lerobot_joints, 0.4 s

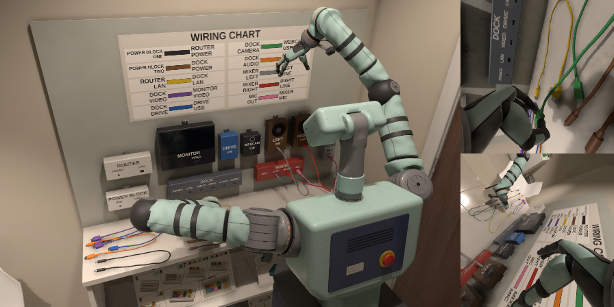R joints 141 44 -69 50 144 -116 -1, 534 -80 606, 44 -29 -85, 27 94 -19, 81, tips 13 -10 103, 18 89 104, 3 90 105. L joints 71 79 -88 123 51 -91 97, 480 359 44, 3 52 -86, -100 3 -2, 5, tips 15 -26 91, 15 -50 92, 5 -38 53. Torso joints 205. Base. Camera -506 530 921, 82 -30 -48, -34 -94 1
{"right_j1.pos": 141.1, "right_j2.pos": 43.7, "right_j3.pos": -68.6, "right_j4.pos": 49.6, "right_j5.pos": 144.5, "right_j6.pos": -116.2, "right_j7.pos": -1.3, "right_grip.pos": 100, "right_thumb_x.pos": 12.6, "right_thumb_y.pos": -10.4, "right_thumb_z.pos": 103.3, "right_index_x.pos": 17.8, "right_index_y.pos": 89.0, "right_index_z.pos": 104.3, "right_middle_x.pos": 3.4, "right_middle_y.pos": 89.6, "right_middle_z.pos": 105.3, "left_j1.pos": 70.8, "left_j2.pos": 79.2, "left_j3.pos": -88.1, "left_j4.pos": 123.4, "left_j5.pos": 50.9, "left_j6.pos": -91.2, "left_j7.pos": 97.3, "left_grip.pos": 7, "left_thumb_x.pos": 14.8, "left_thumb_y.pos": -26.1, "left_thumb_z.pos": 90.6, "left_index_x.pos": 15.1, "left_index_y.pos": -49.9, "left_index_z.pos": 91.6, "left_middle_x.pos": 5.3, "left_middle_y.pos": -38.1, "left_middle_z.pos": 52.5, "t1.pos": 204.7, "forward.pos": 0.0, "left.pos": 0.0, "turn_left.pos": 0.0}

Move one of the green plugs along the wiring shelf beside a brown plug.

{"right_j1.pos": 141.2, "right_j2.pos": 43.7, "right_j3.pos": -68.6, "right_j4.pos": 49.6, "right_j5.pos": 144.5, "right_j6.pos": -116.3, "right_j7.pos": -1.3, "right_grip.pos": 100, "right_thumb_x.pos": 12.6, "right_thumb_y.pos": -10.3, "right_thumb_z.pos": 103.3, "right_index_x.pos": 17.8, "right_index_y.pos": 89.0, "right_index_z.pos": 104.3, "right_middle_x.pos": 3.4, "right_middle_y.pos": 89.6, "right_middle_z.pos": 105.3, "left_j1.pos": 68.4, "left_j2.pos": 78.5, "left_j3.pos": -92.1, "left_j4.pos": 118.1, "left_j5.pos": 42.6, "left_j6.pos": -83.4, "left_j7.pos": 97.3, "left_grip.pos": 0, "left_thumb_x.pos": 17.5, "left_thumb_y.pos": -46.3, "left_thumb_z.pos": 78.5, "left_index_x.pos": 19.3, "left_index_y.pos": -32.0, "left_index_z.pos": 79.6, "left_middle_x.pos": 5.3, "left_middle_y.pos": -38.1, "left_middle_z.pos": 52.6, "t1.pos": 204.3, "forward.pos": 0.0, "left.pos": -0.1, "turn_left.pos": 0.0}
